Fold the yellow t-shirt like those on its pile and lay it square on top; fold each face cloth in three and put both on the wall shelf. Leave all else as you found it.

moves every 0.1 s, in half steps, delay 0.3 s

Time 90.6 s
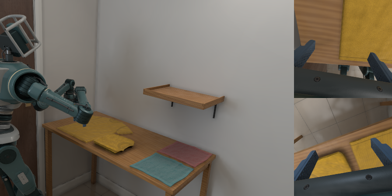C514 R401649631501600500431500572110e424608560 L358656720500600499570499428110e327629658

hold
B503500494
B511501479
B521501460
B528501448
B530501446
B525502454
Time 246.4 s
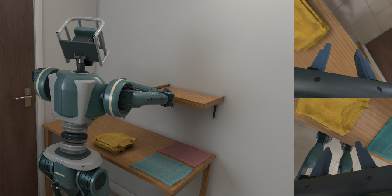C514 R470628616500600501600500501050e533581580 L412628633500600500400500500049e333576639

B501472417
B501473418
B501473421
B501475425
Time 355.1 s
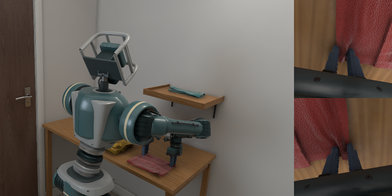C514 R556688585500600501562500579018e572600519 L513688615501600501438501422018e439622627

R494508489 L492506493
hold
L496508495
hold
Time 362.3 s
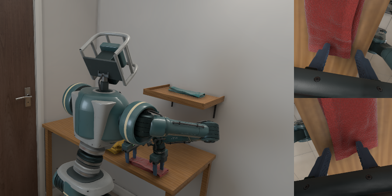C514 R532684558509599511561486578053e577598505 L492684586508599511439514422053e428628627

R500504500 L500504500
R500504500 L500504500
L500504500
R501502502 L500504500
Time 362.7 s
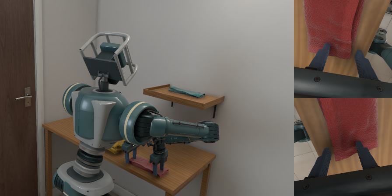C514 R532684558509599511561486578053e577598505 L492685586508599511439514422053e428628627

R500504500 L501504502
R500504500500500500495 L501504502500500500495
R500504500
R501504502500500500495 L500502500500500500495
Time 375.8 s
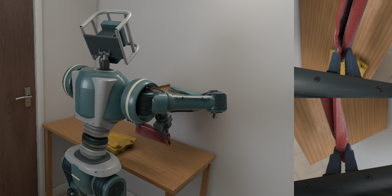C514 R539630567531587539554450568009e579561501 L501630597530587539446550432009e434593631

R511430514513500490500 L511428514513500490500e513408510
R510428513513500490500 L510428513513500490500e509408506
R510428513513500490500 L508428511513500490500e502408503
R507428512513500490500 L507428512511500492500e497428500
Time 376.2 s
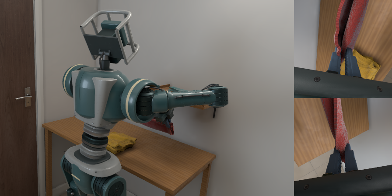C514 R542616571538579547549439562009e579554500 L504616602537580548451561438009e438576635

R508428511510500490500 L508428511511500492500e495434496
R510430513508500491500 L510430513511498492500e492430493
R512430516510500493500 L512428516511498492500e491438492
R513434518510500493500 L513432518510500493500
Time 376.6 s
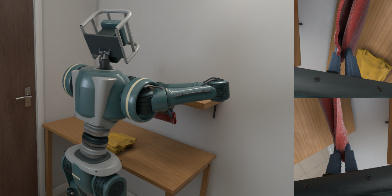C514 R544600574543572554545431557009e578547498 L506600604543572554455569443009e439558636

R513436520510500493500 L513434520510500493500
R515432524510500493500 L515432524510500493500
R519430526508500494500 L520430527510500493500
R524428532508500494500e491474494 L524428532508500494500
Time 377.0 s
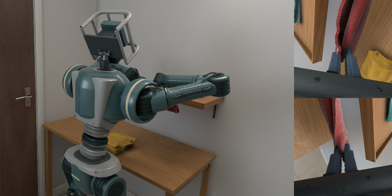C514 R546586577547566559541425552008e576541495 L508586607546566559459575448009e437546634

R526432535510500493500e492476499 L526430535508500494500
R529440539508500494500e492482503 L529440539508500494500
R531450542506500495500 L531450542506500495500
R533466545 L533466545
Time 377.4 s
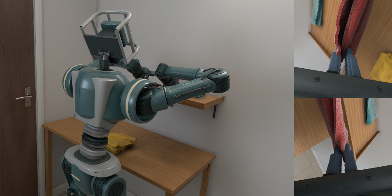C514 R550571583550560562537420547008e575536494 L512571613549560563463580453009e434540633

R534480549 L536480548
R539490553 L539492553
R543494558 L543494558
R545496561500498500500 L544496559500500500500
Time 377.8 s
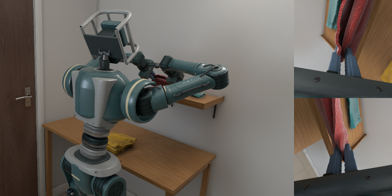C514 R556560591552556565535417544008e574534495 L518560621551556565465583456009e433537633

R544496559498498501500 L544498559
R543504558498500501500e492502533 L543504558498500501500
R539510553498500501500 L539510553498500501500
R533520545498500501500 L535520544497500502500
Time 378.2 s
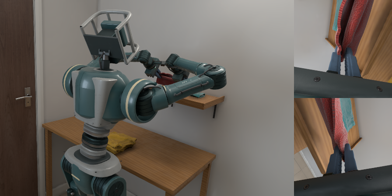C514 R565559603551557565535418545008e573535501 L527559633550557565465582456009e434539633

R529528536498500504500 L529528536497500502500
R524532529498500504500 L523530531
R519528526497500502500 L518530524497500500500
R513522520 L513524518496500501500
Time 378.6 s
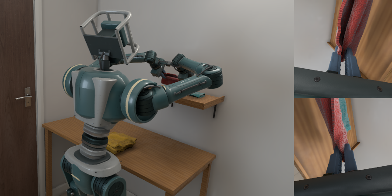C514 R574561614551559563536419547008e572537508 L536561644549559564463581454009e439542633

R510516513498500501500 L510516513
R504508505 L505508506
R501502502
hold
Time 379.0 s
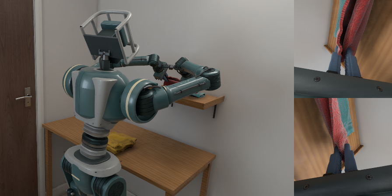C514 R578567619549561562537421548008e572540513 L540567649549561563462579452009e441546633

hold
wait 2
R502504499 L500502500498502501500
R503508500501500502500 L501506502
R504510502 L502510503
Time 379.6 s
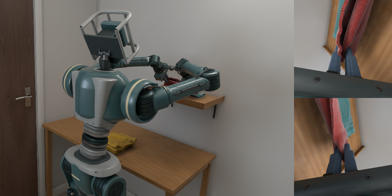C514 R579568620549562562538421549008e572540513 L541568650549561562462579452009e441547633

R502510503 L502512503
R501512502 L501512502
R501512502498500501500 L501512502498500501500
R501512502 L501512502
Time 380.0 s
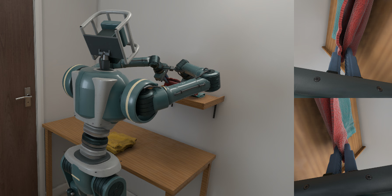C514 R579569620549562562538421548008e572541513 L541569650549562561461578451009e441547633

R500512500 L500512500
R499512498498500501500 L499512498
R499512498 L497512500498500501500
R499512498 L497512500
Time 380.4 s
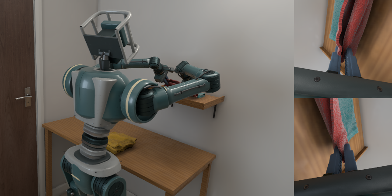C514 R580572621548562562539422549008e572542514 L542572651549563561461578451009e442548633

R498512497 L499512498
R499510496498500501500 L498512497500500503500
R496510495 L496510495
R495510494498500501500 L495510494498500501500
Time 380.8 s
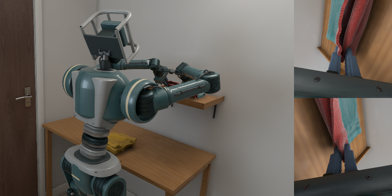C514 R579575620548563561539422549008e572543514 L541574651548563560461577450009e441549634

R495510494 L494510495
R495508494498502501500 L495510494498500501500
R495508494 L494508492
R495508494498500501500 L494508492497500502500
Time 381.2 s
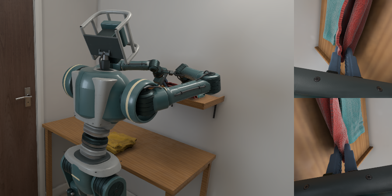C514 R578577619547564561540423550008e573544513 L540577649548564560460577450009e441551634

R496508491 L494508492
R494508492498500501500 L494508492
R494508492498500501500 L494508492498500501500
R494508492498500501500 L494508495
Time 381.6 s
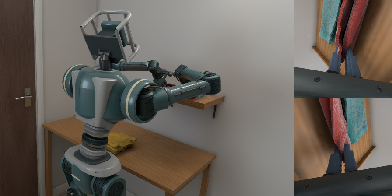C514 R577578618547565560540424551008e573544513 L539578648547565559459576449009e441551634

R494508492498500501500 L495508494
R494508492497500502500 L494508492498500501500
R494508492 L493508490497500502500
R494506492 L491506492
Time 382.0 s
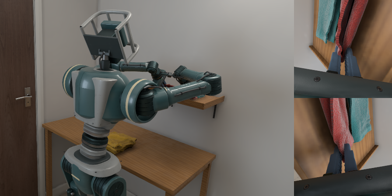C514 R576580616547566559541425551008e574545511 L538580646547566559459575448009e440552635

R493506490498500501500 L492506493
R493506490497500502500 L494506492497500502500
R493506490 L494506492
R494506492498500501500 L493506490
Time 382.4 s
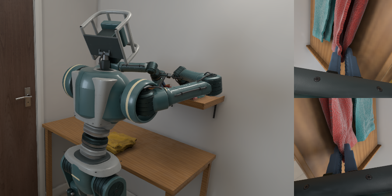C514 R575582615546567558542426552008e574545511 L536581645546567558458574448009e439552635

R494504492498500501500 L493506490498500501500
R493504490497500502500 L493504490498500504500
R494504492 L494504492
R495502494 L495502494498500501500
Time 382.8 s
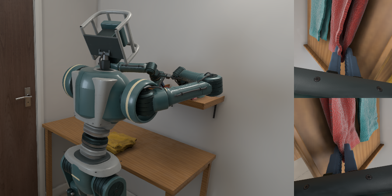C514 R573583613545568557543427553007e574545510 L535583643546568557457573447009e438553635

R496502495 L496502495
hold
hold
hold
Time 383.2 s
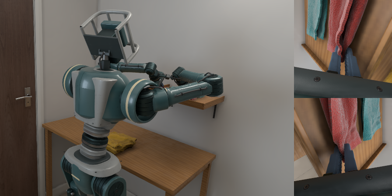C514 R572583611545569557543428554007e574545509 L534583641545569556456572446009e438553635

R502498499498500501511 L501498502500498500510
R502496499497500500518 L501496502500498500516
R502494499 L499496498
R496496498 L498496497e497490500
R495494496 L496494495
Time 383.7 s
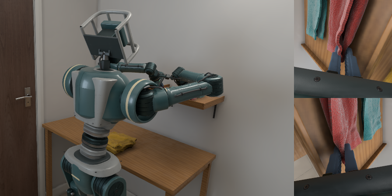C514 R572584611544570557543428554014e575545509 L534583641545569557457572446012e438553635

R494494492 L494494492
R492490489 L492490489
R488484484 L488484484
R483474478 L482474479
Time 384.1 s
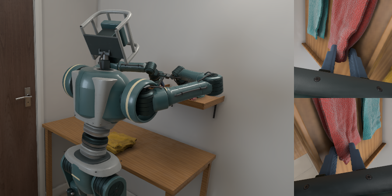C514 R572582611545570556543428555025e574544509 L533582641544569557457572445025e438551635

R479466471500500500503e497474480 L479466471500500500503
R474456465e496472478 L475456466
R470454460500500500516e497474475 L469452461500500500516
R468456454 L463454457
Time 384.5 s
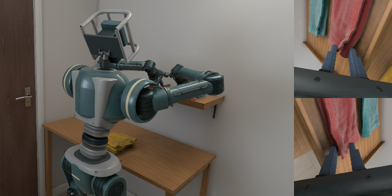C514 R569579607545570556543428555025e575543507 L531579637544569557457572446025e437549635

R467460449500500500529 L459460455498500501529
R468468447 L458468454
R467478445497500500535 L455478453500500500535
R469490445 L457488455e483480498
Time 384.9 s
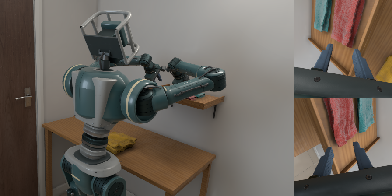C514 R562569598545569556543428554049e574536500 L523569628545569557457572446048e434543634

R471496451500500500539 L460498460500498500539
R475504456 L465504466
R483508463 L471508471
R490510473 L477508482
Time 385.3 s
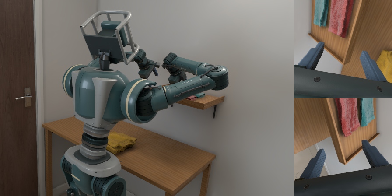C514 R556565588545570556543428555080e574534495 L515565620545569557457572446080e431540634

R494508482 L483508490
R497504490 L491506494
hold
hold
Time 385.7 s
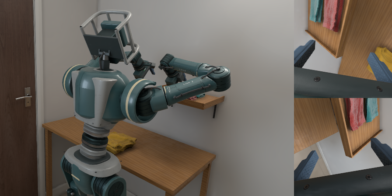C514 R552566580544569557543428554110e574535490 L508566614544569557457572445110e430539634

hold
hold
hold
hold
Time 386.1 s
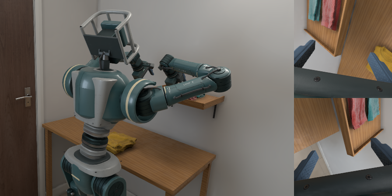C514 R551566579544570556543428555110e575535489 L507566613544569557457572445110e429539634

hold
hold
hold
hold
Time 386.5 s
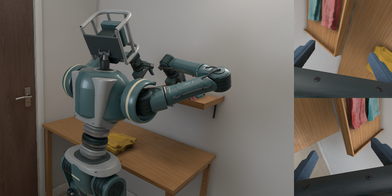C514 R551566579544570556543428555110e575535489 L507566613544570557457572445110e429539634

hold
hold
hold
hold
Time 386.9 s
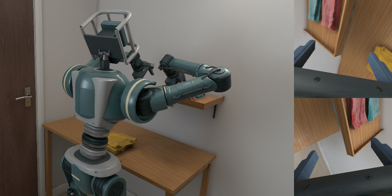C514 R551566579544570556543428555110e575535489 L507566613544570557457572445110e429539634

done
